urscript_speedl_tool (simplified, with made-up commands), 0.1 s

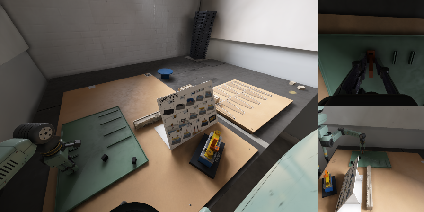R -408 537 226, -1 100 0, -54 -1 84, 24. Base. Camera 576, 0 62 79, 100 0 0

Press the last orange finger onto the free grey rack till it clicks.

speedl(in_tool([0.000, 0.000, 0.000, 0.00, 0.00, 0.00]), a=5)
rq_move(255)
set_base([0.000, 0.000, 0.00])
